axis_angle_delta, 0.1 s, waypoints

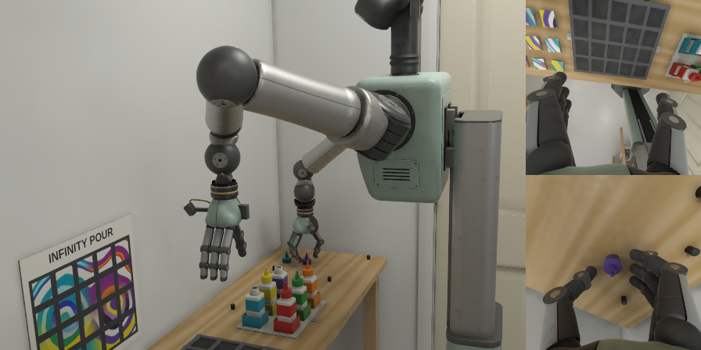R 477 -533 856, -1 1 -100, 79 62 0, 48, tips 0 -34 145, 23 32 147, 0 32 147, -23 32 146. L 392 273 1125, 0 0 -100, 0 -100 0, 126, tips 0 76 145, 23 -74 147, 0 -74 147, -23 -74 147. Base. Camera -158 1394 1575, 37 -91 -20, -93 -37 -4

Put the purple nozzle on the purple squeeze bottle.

right position: 0.0 0.0 -1.2; rotation: -0.39 -0.92 -0.09 0.2; gripper: 2.7; thumb: 0.0 1.2 0.0; index: 0.0 -1.2 0.0; middle: 0.0 -1.2 0.0; ring: 0.0 -1.2 0.0
left position: 0.0 0.0 0.0; rotation: -0.56 -0.83 0.01 0.1
base: 0.0 0.0 0.0
